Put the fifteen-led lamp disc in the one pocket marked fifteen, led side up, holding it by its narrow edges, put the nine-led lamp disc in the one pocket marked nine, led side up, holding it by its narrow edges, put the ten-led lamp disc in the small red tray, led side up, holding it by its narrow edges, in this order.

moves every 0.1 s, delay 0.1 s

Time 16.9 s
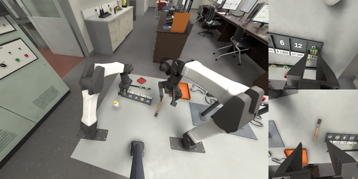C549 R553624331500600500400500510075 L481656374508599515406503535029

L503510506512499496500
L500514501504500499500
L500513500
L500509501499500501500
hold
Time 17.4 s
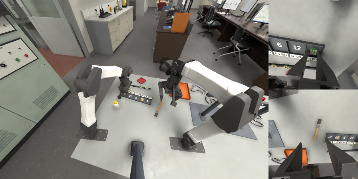C549 R553624331500600500400500510075 L480660374511597523407502536029

L501503501
hold
hold
L501502502501500500506
hold
hold
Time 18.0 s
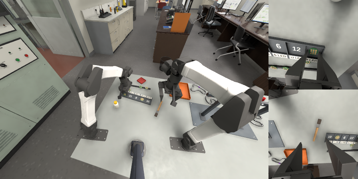C549 R553624331500600500400500510075 L481661374511597522407502536035

hold
L503496503503500499500
L507485506507501497500
L514477509513502494500
L521472513519504491500
L527474514523505489503
L530476514526505488500
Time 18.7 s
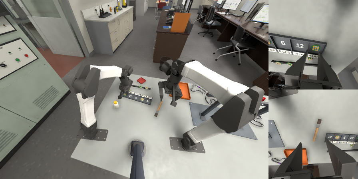C549 R553624331500600500400500510075 L484655374516594532408503538035

L532477515529505486505
L533477516530504485500
L530479520529502485503
L525482525527500485500
L513489532522497488500
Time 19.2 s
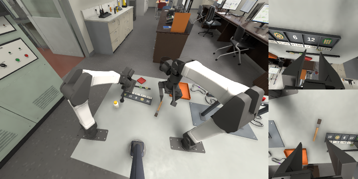C549 R553624331500600500400500510075 L492651374529580552411504545043

L498499539514493493500
L488506540508491497500
L484512535502491501500
L487512524499493502500
L492509515
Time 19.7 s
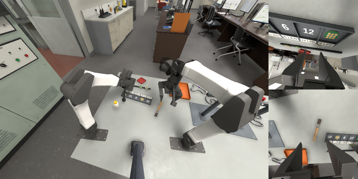C549 R553624331500600500400500510075 L491652385531570565408504539043

hold
L498504503
hold
hold
hold
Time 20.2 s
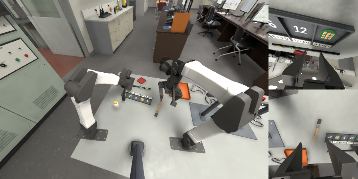C549 R553624331500600500400500510075 L489655388528571565407504536043

L499505503499499501500
L499511503498499502500
L498515504497499503500
L498516503497499503500
L497513502
L497509501498500502500
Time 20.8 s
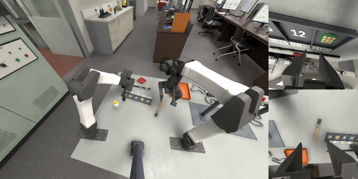C549 R553624331500600500400500510075 L489659389526573563407503535043

hold
hold
L499503501500500501495
hold
hold
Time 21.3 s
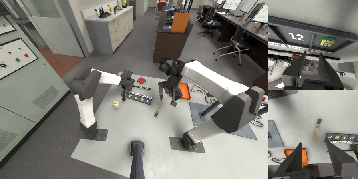C549 R553624331500600500400500510075 L489660389525574562406502535038

L499502501
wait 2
L499502501500500500497
hold
L499503501500500500497
hold
L500503501500500501497
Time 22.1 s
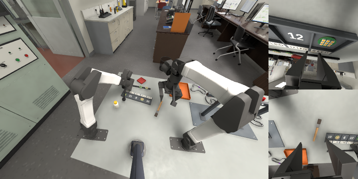C549 R553624331500600500400500510075 L489660389525574562406502535032

hold
L500502500500500501497
hold
hold
L498503500
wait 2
L497494497500500500500
L498486496
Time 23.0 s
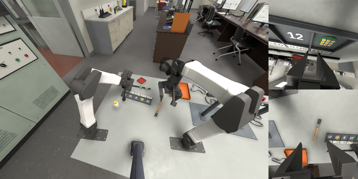C549 R553624331500600500400500510075 L489660390525574562406502535029

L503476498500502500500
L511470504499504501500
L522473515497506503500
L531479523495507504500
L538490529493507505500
